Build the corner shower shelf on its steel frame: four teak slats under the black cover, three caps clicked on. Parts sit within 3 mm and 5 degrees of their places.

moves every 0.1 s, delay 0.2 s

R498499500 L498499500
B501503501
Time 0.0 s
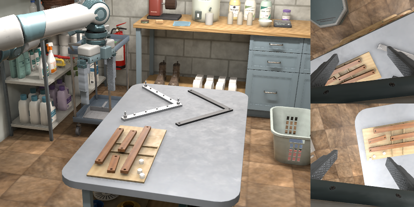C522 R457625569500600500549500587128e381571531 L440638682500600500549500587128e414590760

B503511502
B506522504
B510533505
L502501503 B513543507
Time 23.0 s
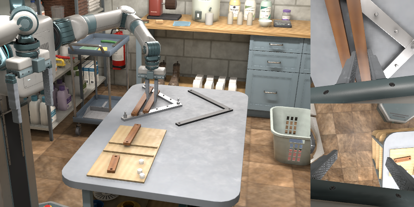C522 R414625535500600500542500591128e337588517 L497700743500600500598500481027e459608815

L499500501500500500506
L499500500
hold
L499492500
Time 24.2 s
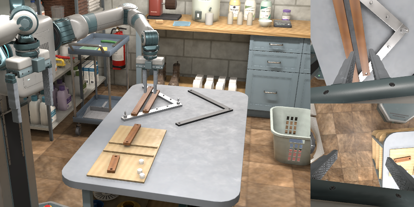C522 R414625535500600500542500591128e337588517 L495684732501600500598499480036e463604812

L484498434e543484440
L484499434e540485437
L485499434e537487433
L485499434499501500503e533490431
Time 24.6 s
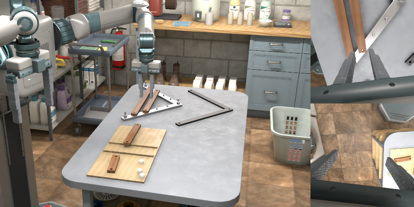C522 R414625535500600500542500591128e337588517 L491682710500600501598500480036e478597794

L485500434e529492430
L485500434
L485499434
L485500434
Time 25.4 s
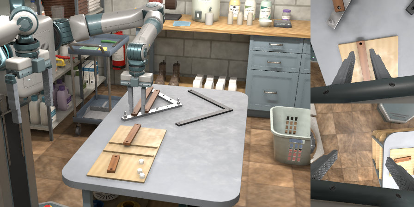C522 R414625534500600500542500591128e337588517 L482683665500600501598500479039e497592748

L495518476
L497515489
hold
hold
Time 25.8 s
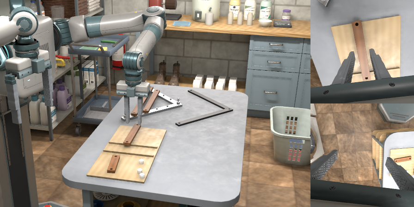C522 R414625534500600500542500591128e337589517 L480688652500600501598500479039e499594732

hold
hold
L498505497496499501500
L496512494493498502500
L496520494493498502500
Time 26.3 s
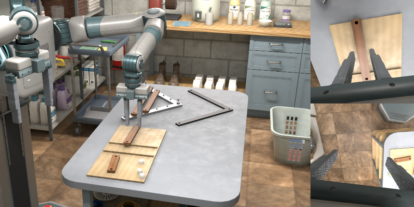C522 R414625534500600500542500591128e337589517 L479690652500600500598500479039e499596730

L497524497
L498522499
L499517500
L499509500
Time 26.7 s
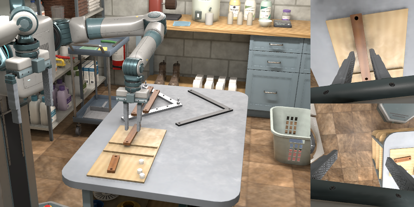C522 R414625534500600500542500591128e337589517 L478695650499600494598500481039e500601732

hold
hold
hold
L499499502500500500461
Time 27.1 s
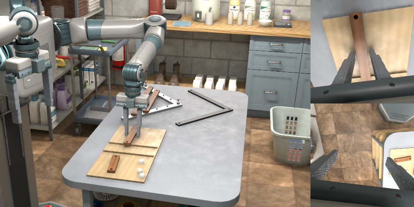C522 R414625534500600500542500591128e337589517 L478700649499600494598500481039e500604732

hold
hold
hold
L500497501
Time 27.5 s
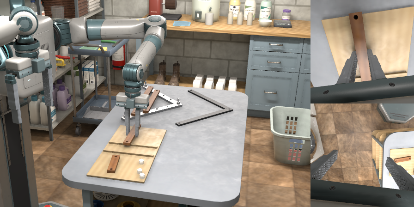C522 R414625534500600500542500591128e337589517 L478700649498600494598500481027e500605732

L500485501
L501471504e499481506
L504458516e497472518
L509454531
L515462548
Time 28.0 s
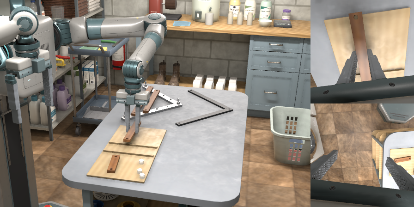C522 R414625534500600500542500591128e337588517 L479692650499600494598500481027e499599734

L519474560501500500500
L521487567e488496567
L522495569502500500500e485500567
L523498569e481503566
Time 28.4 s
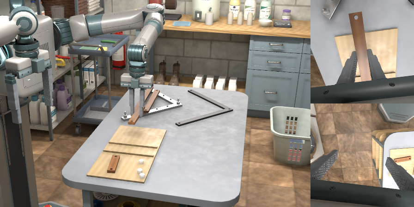C522 R414625534500600500542500591128e337588517 L483683665499600493598500481027e497594748

L522500570502500499500e477504567
L522499570502500499500
L522499570
L522499570502500500500
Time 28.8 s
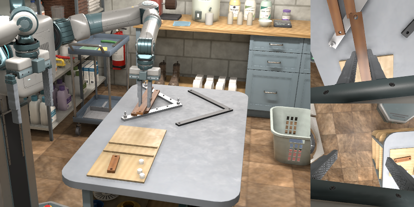C522 R414625534500600500542500591128e337588517 L491682688499600495598500481027e491595771

L523499570
L523500570502500499500e465509551
L522501569
L522506568502501499500
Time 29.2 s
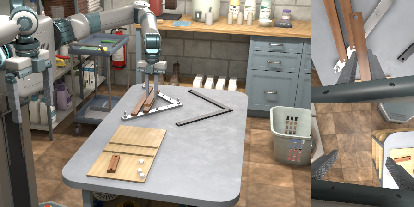C522 R414625535500600500542500591128e337588517 L498682711499600496598500481027e480598793

L520512565
L517523554
L512531539
L507532522
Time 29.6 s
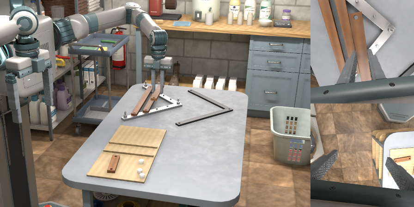C522 R414625535500600500542500591128e337588517 L505685733499600498598500480027e467602808

L503527510
L500516502
hold
hold
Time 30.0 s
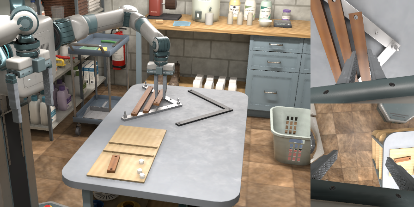C522 R414625535500600500542500591128e337588517 L508695741500600498598500480027e463607812

hold
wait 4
L499498499
hold
hold
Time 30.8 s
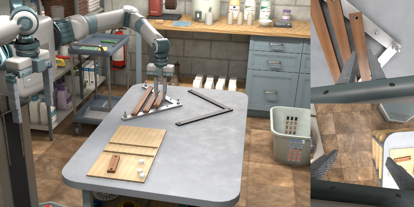C522 R414625535500600500542500591128e337588517 L507696741500600498598500480027e463607812

L499499500
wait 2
L499500500
L499502501
L500504501
L500506501
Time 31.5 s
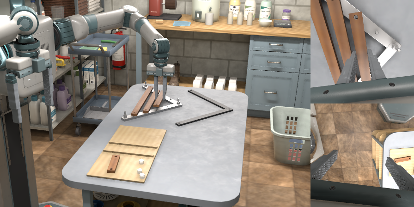C522 R414625535500600500542500591128e337588517 L507696741500600498598500480027e463607812

L499506500
L499506500
L499506500
L499505500e504496495
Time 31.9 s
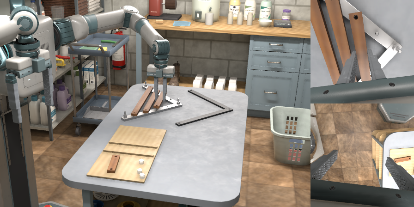C522 R414625535500600500542500591128e337588517 L508698741500600498598500480027e464608812

L499504500e504497496
hold
hold
hold
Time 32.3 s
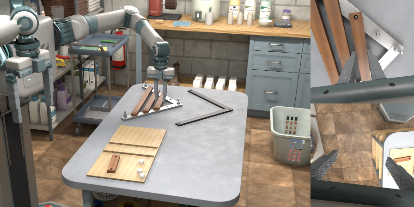C522 R414625535500600500542500591128e337588517 L508700741500600498598500480027e464607811

L499500500500500500510
L499500500500500500506
hold
hold
L499492500
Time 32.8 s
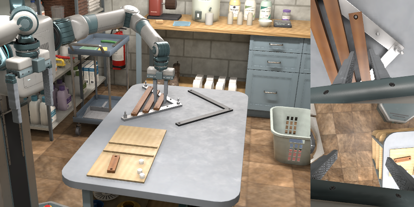C522 R414625535500600500542500591128e337588517 L508700741500600498598500480037e464607811

L499479500
L497464493
L493454481
L488455464501499500500
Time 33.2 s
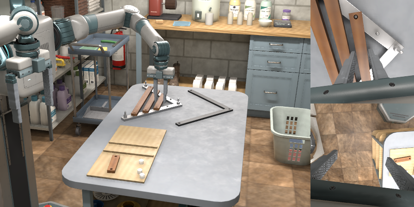C522 R414625535500600500542500591128e337588517 L508698741500600498598500480033e464607811

L483466449
L480480439501499500503e536481459
L479491434500499500500e539482451
L478496433500498500500e539484447
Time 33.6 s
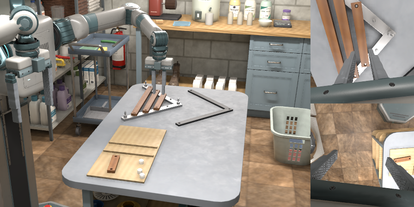C522 R414625535500600500542500591128e337588517 L505684731500600499598500481033e468603807

L478498432e538486443
L477499433500498500500e536489439
L478499432e534490433
L478500432499498500500e530492432
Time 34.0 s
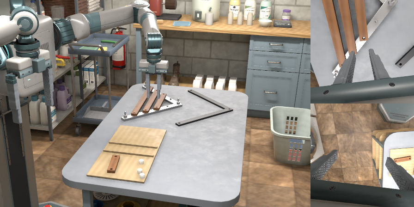C522 R414625535500600500542500591128e337588517 L499682709500600500599500483036e481597791

L479500432e526493430
L478500433499498501500e522496430
R499499501 L478499433e518496427
L478499433500498500500e514496425
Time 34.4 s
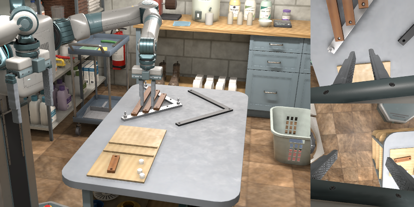C522 R414625534500600500542500591128e337588517 L492682686501600500599499485036e492593769

L478499433e510498426
L478499433499498500503e506501428
L478499433499498500500e502502429
L479500433e498503429
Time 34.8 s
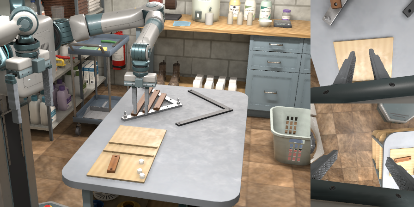C522 R414625534500600500542500591128e337588517 L485682663500600500599500487036e498592744

L479499433e493502427
L479499433500499500500e490503430
L478499433499498500500e486505430
L478499433e483507432
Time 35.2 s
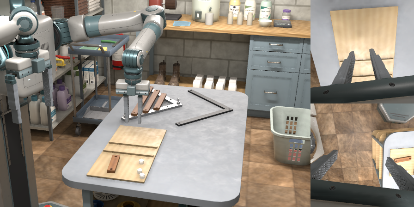C522 R414625534500600500542500591128e337588517 L478682637500600500599500488039e497592714

L478500434499498500500e479507433
L479501434
L480504434499498499500
L481510440
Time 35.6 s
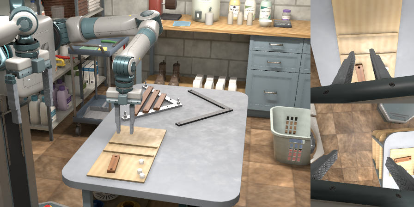C522 R414625534500600500542500591128e337588517 L472682617500600501600500490039e493593697

L483518449
L488522463
L493523479
L497517491e492511486
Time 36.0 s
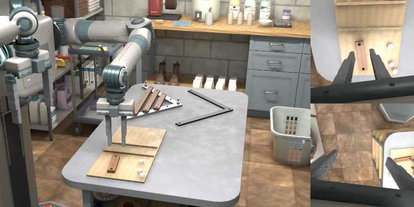C522 R414625534500600500542500591128e337588517 L466685596500600501600500492039e485598677

L499510498e496505493
Le498502497
L499500501500500500500
hold
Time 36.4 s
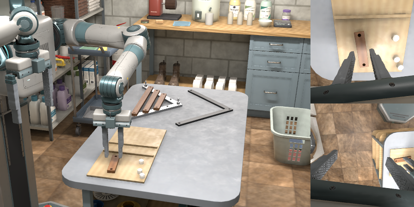C522 R414625534500600500542500591128e337588517 L465692590500600500600500492039e481603671

hold
L499510502
L499519502
L499525502
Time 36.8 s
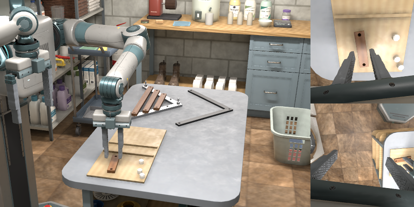C522 R414625534500600500542500591128e337588517 L465692590500600500600500492039e481603671

L499521501
L499514501
hold
L499501502
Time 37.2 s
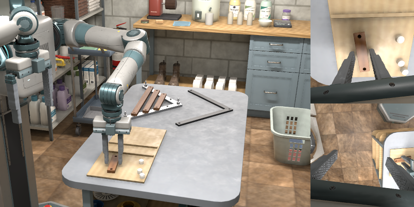C522 R414625534500600500542500591128e337588517 L464699590500600501600500492039e481608670

hold
hold
hold
hold
hold
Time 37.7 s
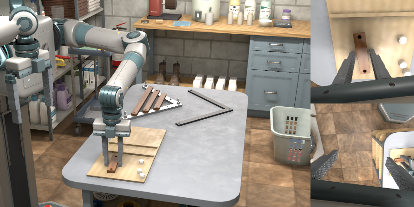C522 R414625534500600500542500591128e337588517 L464701590500600500600500492039e481609670

L500499503
hold
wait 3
L499499501500500500461
hold
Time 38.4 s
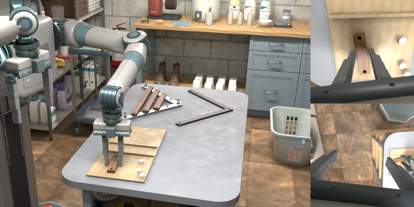C522 R414625534500600500542500591128e337588517 L464701591500600500600500492039e481609671

hold
hold
L500491502
L500477502
L503462510e505476509
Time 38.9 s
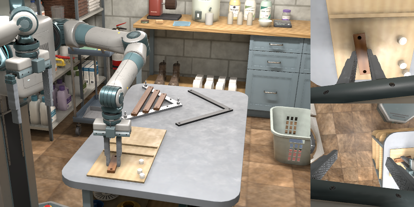C522 R414625534500600500542500591128e337588517 L464701591500600500600500492027e481609670

L507452522e512466523
L514455539500501500500e520467538
L520466554e525474549
L524480564e527484557
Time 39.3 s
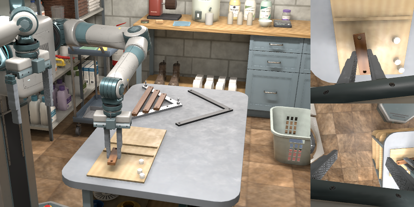C522 R414625534500600500542500591128e337588517 L465691593500600500600500492027e483602674

L525490568500502501500e526490561
L525496569e524494565
L525499570501502500500e520496564
L525499570501502500500e517498567
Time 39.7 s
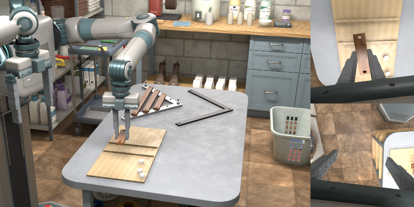C522 R414625534500600500542500591128e337588517 L472682612500600500600500491027e491594692

L525499570e513499566
L526499570e510501569
L526500570501501500500e506500569
L526500570501502500500e502500568
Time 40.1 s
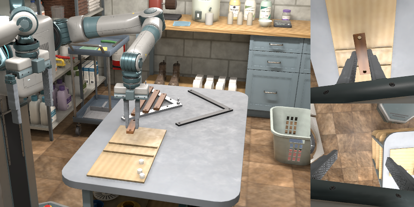C522 R414625534500600500542500591128e337588517 L480682634500600500599500488027e497592715

L525499570
L525499569500502500500
L525499569
L525500570501502500500e487504568
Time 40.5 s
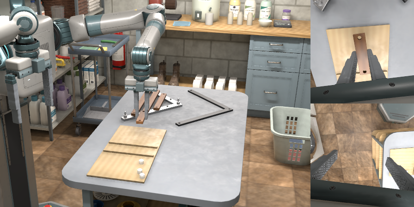C522 R414625534500600500542500591128e337588517 L489682658500600500599500487027e498592739

L525499570e483503567
L526499570501502500500e480504564
L526499569e477507564
L526499569e475507559
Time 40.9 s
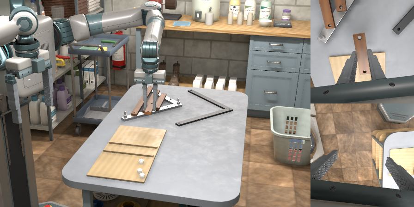C522 R414625534500600500542500591128e337589517 L497682681500600500599500485027e494594763

L525500569500501500500e473509555
L525499569501502500500e471508553
L525499569e470511550
L526502569501502499500e471511543
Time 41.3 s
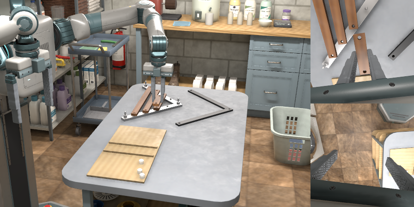C522 R414625535500600500542500591128e337588517 L505682703500600500599500483027e485596784

L525508568e471513540
L522518560e476513531
L517528547500501500500
L510533531
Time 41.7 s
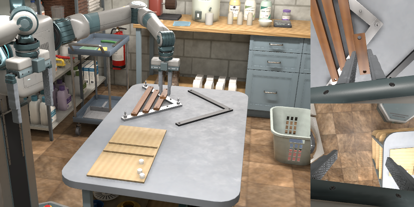C522 R414625535500600500542500591128e337588517 L514683726500600500598500481027e474600800

L505531516
L502522506
hold
hold
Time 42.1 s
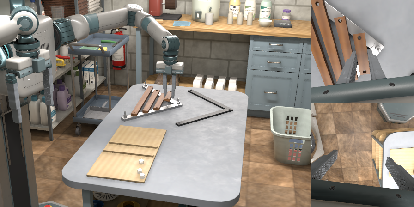C522 R414625535500600500542500591128e337588517 L518693739499600500598501480027e470604806

hold
L498499500
hold
hold
L499500499
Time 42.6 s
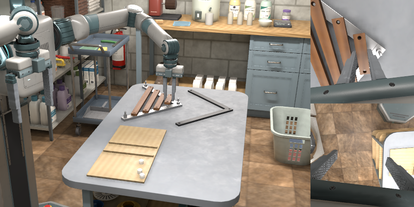C522 R414625535500600500542500591128e337588517 L518696740500600500598500480027e470605806

L499502499
L499504499
L499505500
L499506500500500499500
L499506501
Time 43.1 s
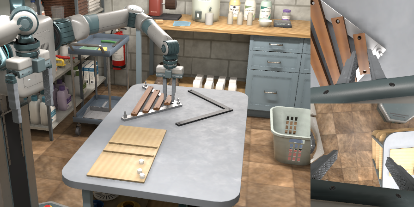C522 R414625535500600500542500591128e337588517 L518697739500600500598500480027e470606805

L499506501
L499505501
hold
hold
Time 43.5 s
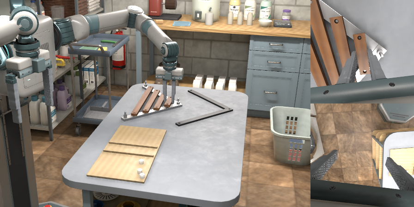C522 R414625535500600500542500591128e337588517 L518700739501600500598500480027e470606805

L499501500500500500510
L499501500500500500506
L499500500
hold
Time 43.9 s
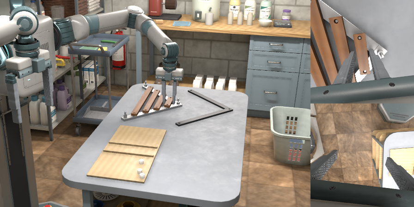C522 R414625535500600500542500591128e337588517 L518700739500600500598500480037e470607805

L499498500
L499486500
L501471499
L512457495500501500503e505485493
L524453490500504500504
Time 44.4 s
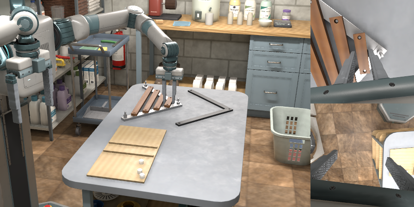C522 R414625535500600500542500591128e337588517 L518698739500600500598500480033e470606805

L539461485500511500500
L547473482500518500500
L553486479500522500500
L555493478500524500500e532493453
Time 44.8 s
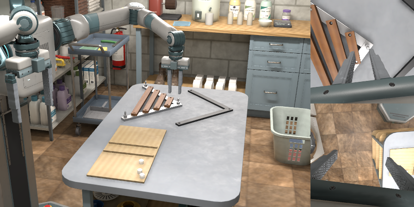C522 R414625535500600500542500591128e337588517 L527684736500600500596500474037e473602802

L555497478500524500500
L555498479500525499504
L555499479500525499500
L556500479500525499503
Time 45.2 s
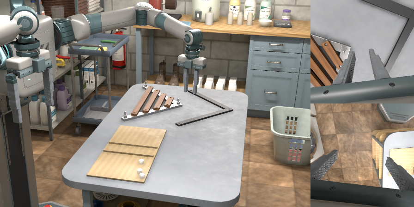C522 R414625535500600500542500591128e337588517 L546682729499600500586501449037e483599788

L556503479500525499500e526510435
L555508479500524498500e524514431
L549516481500519498500
L541523484500513498500
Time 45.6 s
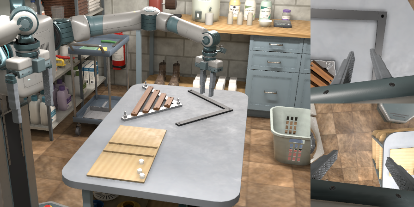C522 R414625535500600500542500591128e337588517 L565682722499600500568501426042e492601770

L527526491
L515524496
L506515500
hold
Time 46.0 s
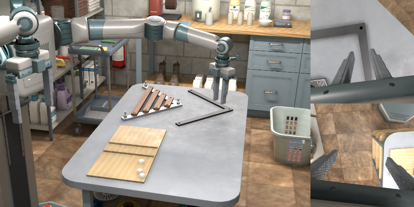C522 R414625534500600500542500591128e337588517 L578689717499600500556500417042e499608749

hold
hold
L498500501
hold
